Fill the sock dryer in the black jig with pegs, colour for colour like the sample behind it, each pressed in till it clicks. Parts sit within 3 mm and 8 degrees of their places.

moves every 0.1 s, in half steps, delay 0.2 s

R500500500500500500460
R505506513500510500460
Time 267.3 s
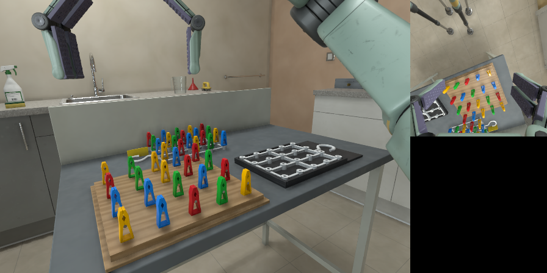C516 R479500313500600500401500488120e551475352

R517514533500526500460
R530524560500536500460
R538532580500540500460
R545540592500540500460
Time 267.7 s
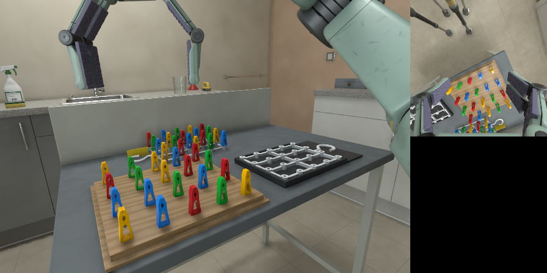C516 R481502317500600500400500500102e555476352

R548544595500540500460
R544544594500538500460
R544546594501540498464
R543550591503540499500
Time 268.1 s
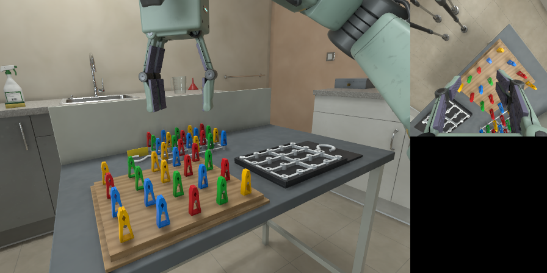C516 R491511339500600499405500532061e574485354

R545554592502540501500
R544558589502540501500
R543562586500540500500
R538568580501540498500
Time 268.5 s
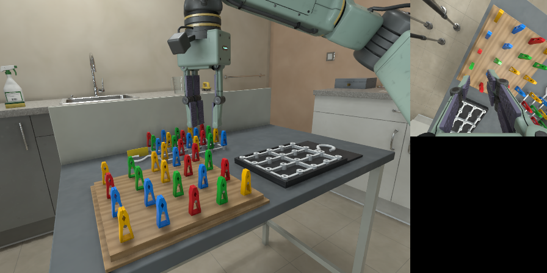C516 R500521356500600499417500555034e583490354

R534574575503538499500
R529570561502540501500
R519556542502540501500
R510536523502530501500
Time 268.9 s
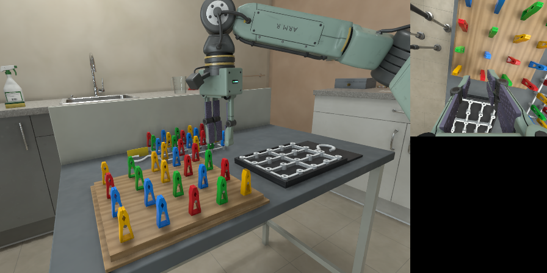C516 R508536373500600500436500577034e592498353

R503514508
hold
hold
hold
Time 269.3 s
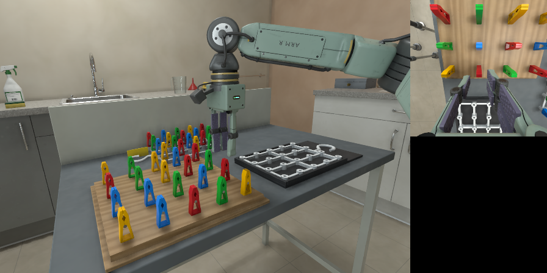C516 R510542377500600500450500587034e595501352

R498504499
R496522498
R496544498
R496556498
R498554499500502500473
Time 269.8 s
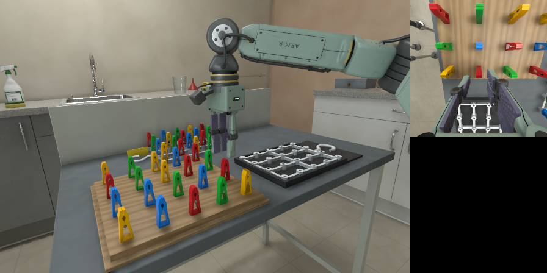C516 R509544377500600500450500587034e595501352

R500538500
R499518502500500500500
R500506500
hold
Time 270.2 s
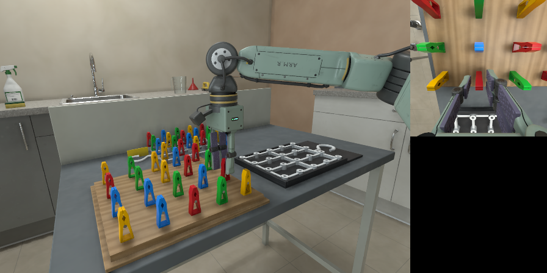C516 R509554377500600500451500587027e595506353

hold
hold
hold
hold
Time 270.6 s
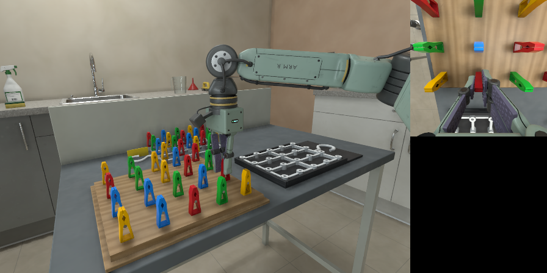C516 R509555377500600500450500587012e595506353

hold
R500478500
R502452501
R513424501
R530410501
R556420501
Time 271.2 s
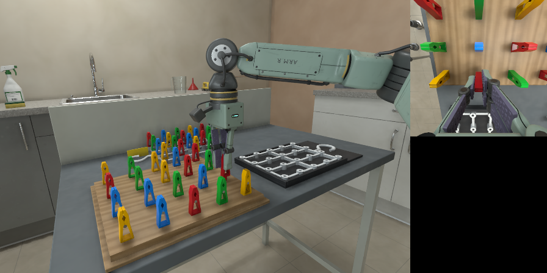C516 R509548377500600500450500587012e595502352

R581440503e555462449
R599466501e570464434
R608488501e575486431
R607514503e571510438
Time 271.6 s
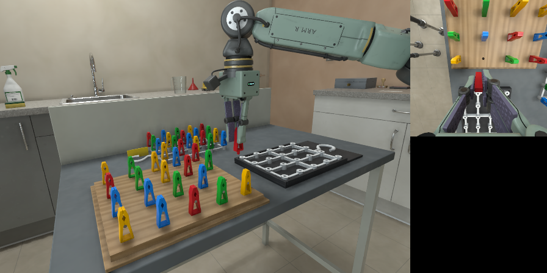C516 R520534377500600500450499587012e602496346

R598534503e563506435
R571560501e546510450
R543578500
R517570500
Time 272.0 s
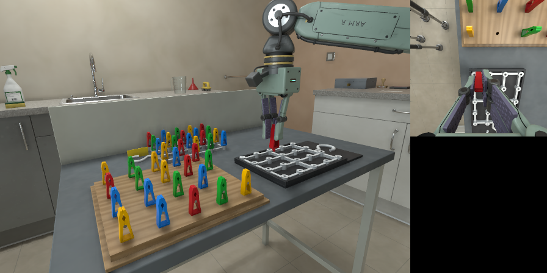C516 R542536377499600500450500587012e617496332

R506548500
R500522500
R500506500
hold
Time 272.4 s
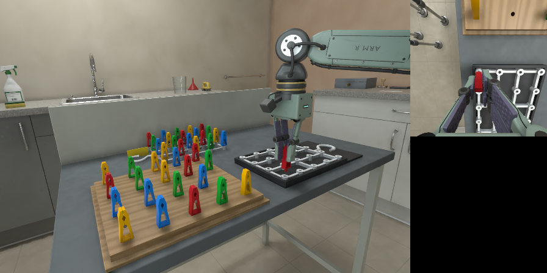C516 R548550377500600500450500587012e622501328

hold
R497506501
R497514501
R497524501
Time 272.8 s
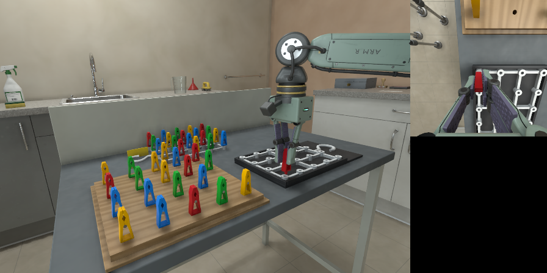C516 R548550377500600500450500587012e622502328

R498528499
R500524500
hold
R500504500
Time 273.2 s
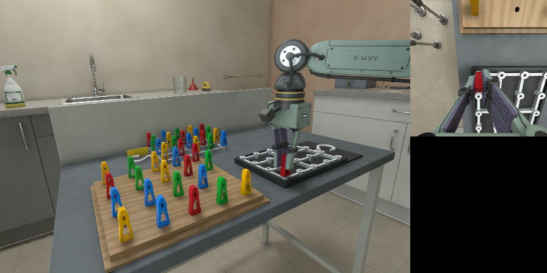C516 R547554378500600501450500587012e622503329

R500496500
R500494500
hold
hold
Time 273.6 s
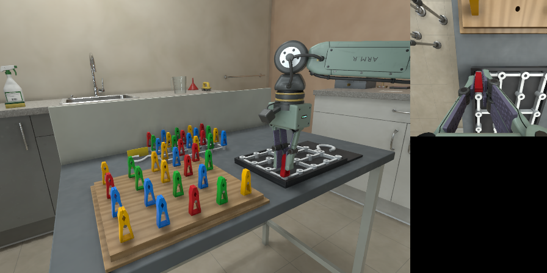C516 R547554378500600500450500587012e622503328

R500498500
hold
hold
R500502500
R500506500500500500522
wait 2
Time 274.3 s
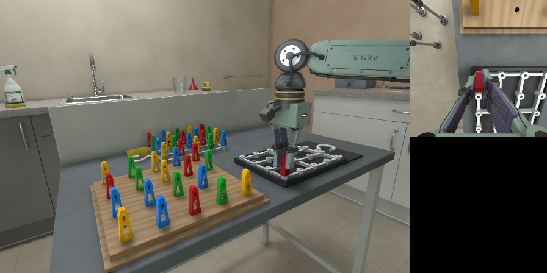C516 R547554378500600500450500587012e622503328

hold
hold
hold
hold
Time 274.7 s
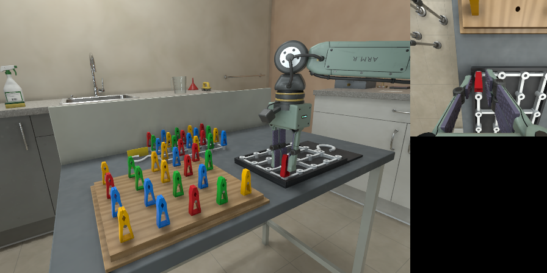C516 R547554378500600500450500587031e622503329

hold
R500480500
R497458501
R480440507
R458434513
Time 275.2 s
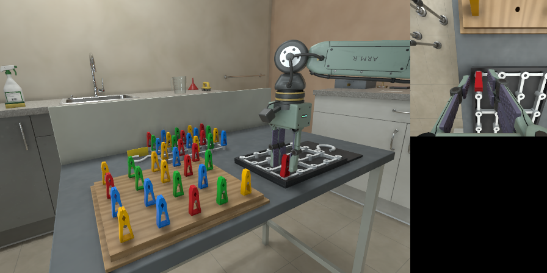C516 R547553378500600500450500587034e622503328

R433448522
R415470528
R407488533
R407496533
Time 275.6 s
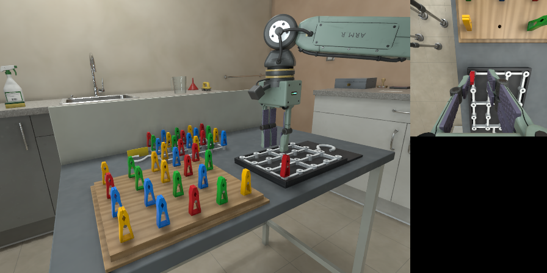C516 R539541380500600500450500587034e615496334

R404500534
R402502534
R405506532
R414510530
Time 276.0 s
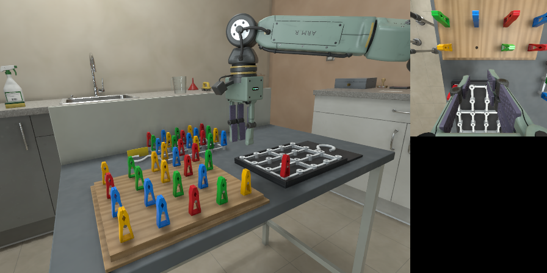C516 R520539387500600499450501587034e599493347

R434516523
R460518514
R482514508
hold
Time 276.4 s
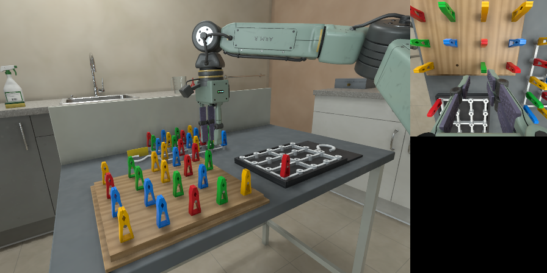C516 R501541393500600499450501587034e582493355

R500500500
hold
R500504500
R500524500
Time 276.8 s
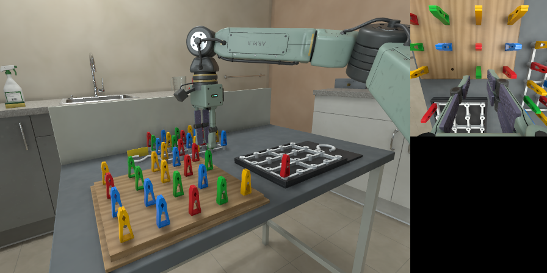C516 R499543394500600500450500587034e580494356

R500544500
R502556501
R500554500500500500473
R500536500
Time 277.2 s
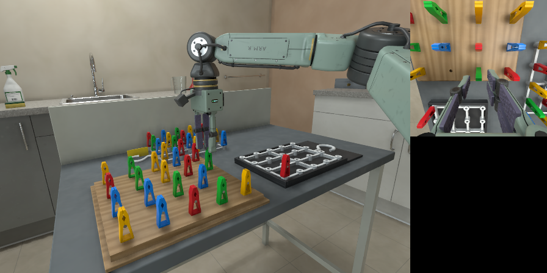C516 R499547394500600500450500587034e581496357

R500518500
hold
hold
R500500500500500500493
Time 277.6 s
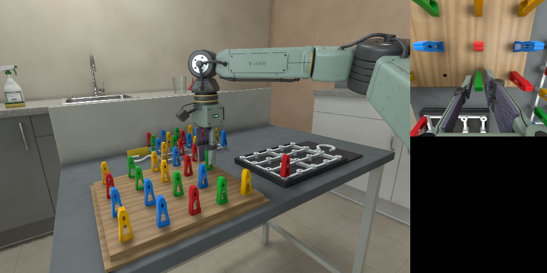C516 R499555394500600500450500587020e582500358

hold
hold
hold
R500476500
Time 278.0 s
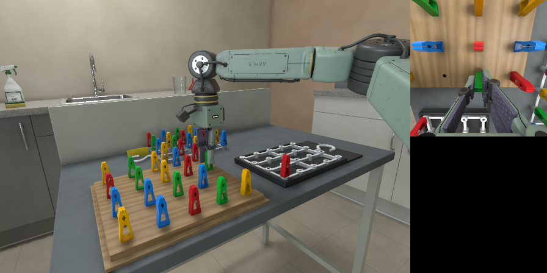C516 R499555394500600500450500587012e582500358

R503448499
R516420498
R534412497
R561418493
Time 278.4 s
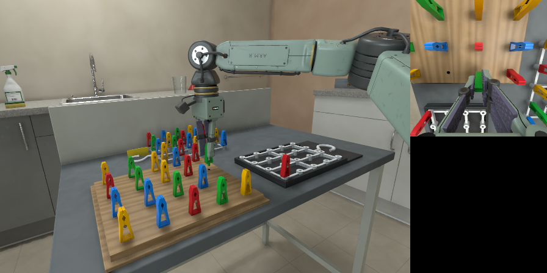C516 R500548394500600500450500587012e581497357

R586440490
R606468489
R612490490
R610514489
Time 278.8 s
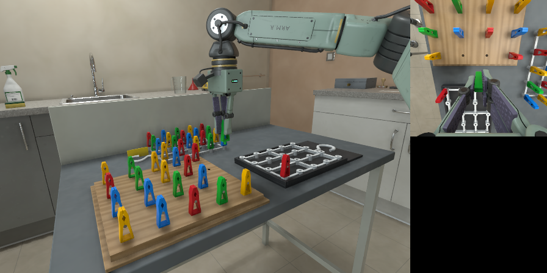C516 R514533392500600501450499587012e590490351

R603532490
R577560492
R547578495
R522572498
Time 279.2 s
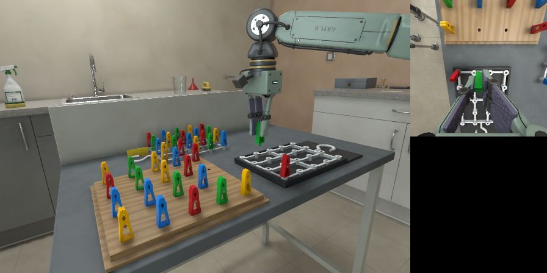C516 R536537390499600500451499587012e607494340

R507548499
R501524498
R498508499
hold
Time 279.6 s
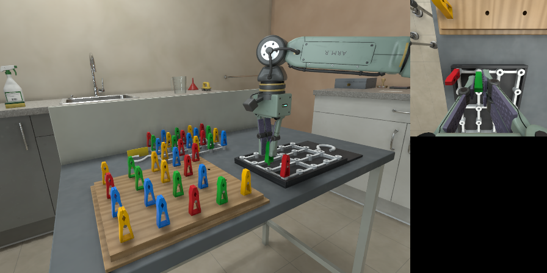C516 R541550390500600500450500587012e613501338

hold
R500506500
R499514502
R499524502
R498528499
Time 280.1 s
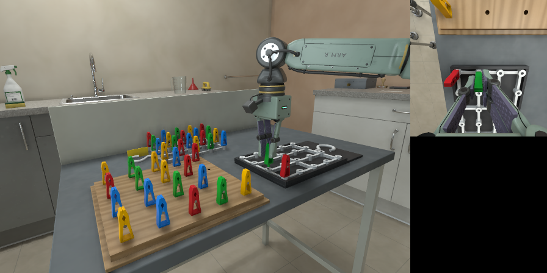C516 R540551390500600500450500587012e614501338

R500528500
hold
R500502500
R500494500
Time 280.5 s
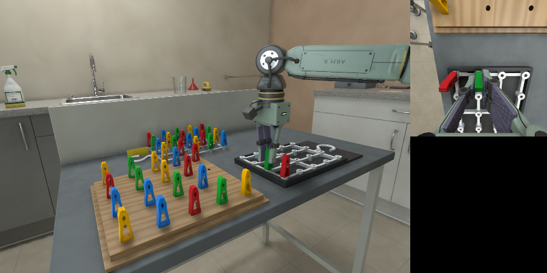C516 R540555390500600500450500587012e614503338

hold
R500494500
hold
hold
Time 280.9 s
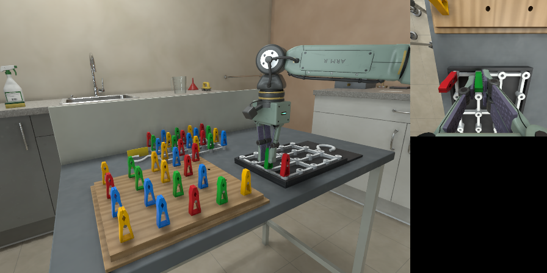C516 R540554390500600500450500587012e614503338

R500502500
R500504500500500500522
hold
hold
hold
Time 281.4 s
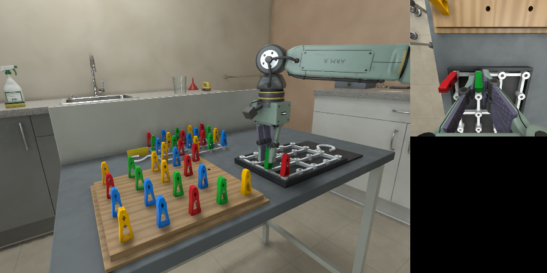C516 R540554390500600500450500587013e614503338

hold
hold
hold
hold
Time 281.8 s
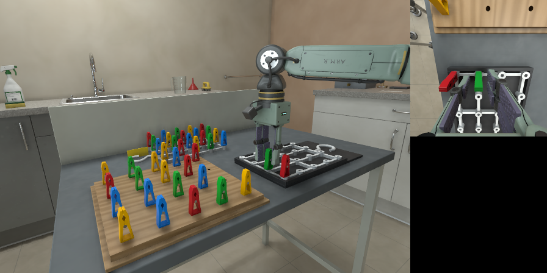C516 R540554390500600500450500587034e614503338

R500476500
R497450497
R483432474
R463430448
R448450425
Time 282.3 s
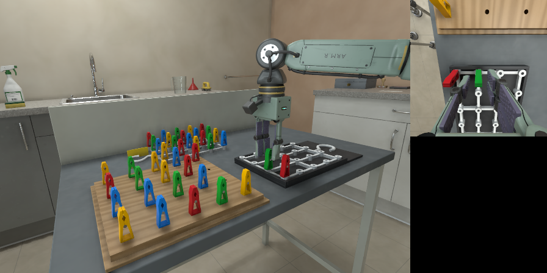C516 R540550390500600500450500587034e613501338

R439476412
R435498406
R437508412
R451516428
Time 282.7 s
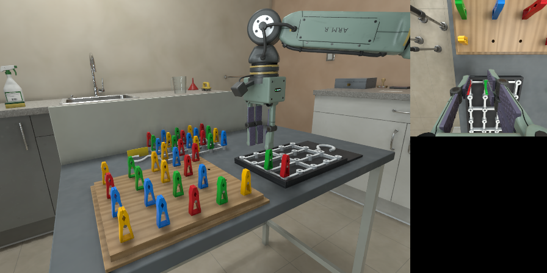C516 R530539375500600501450500587034e611493337

R466520451
R482516475
hold
hold
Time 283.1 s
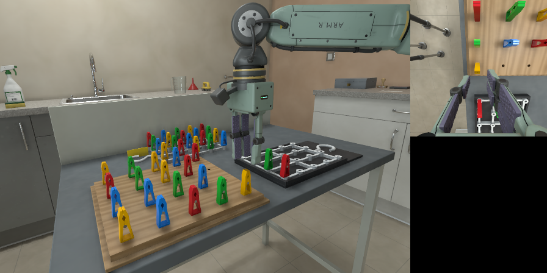C516 R520542360500600501450500587034e607490339

hold
R500524500
R500546500
R500556500
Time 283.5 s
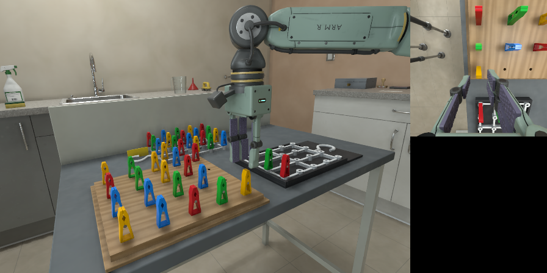C516 R519542359500600500450500587034e607491340

R500552500500500500473e505514504
R501538498
R500520500
hold
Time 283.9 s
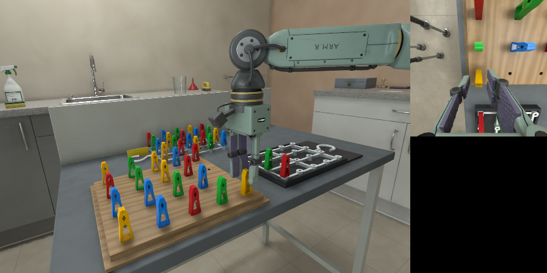C516 R519553359500600500450500587033e607494341

hold
hold
hold
hold
